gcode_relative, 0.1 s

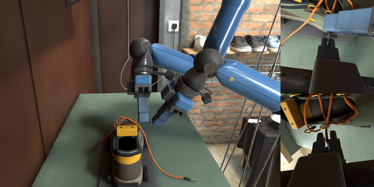R 524 84 128, 4 55 -84, -7 -83 -55, 13. L 481 92 123, 51 -26 -82, -7 -96 26, 3. Base. Camera 622 698 431, -13 -93 -34, -99 14 0

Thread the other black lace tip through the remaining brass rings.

T1 G91 G1 X0.0 Y0.0 Z0.0 A0.0 B0.0 C0.0 S0.1
T2 G91 G1 X0.0 Y0.0 Z0.0 A0.0 B0.0 C0.0 S0.0
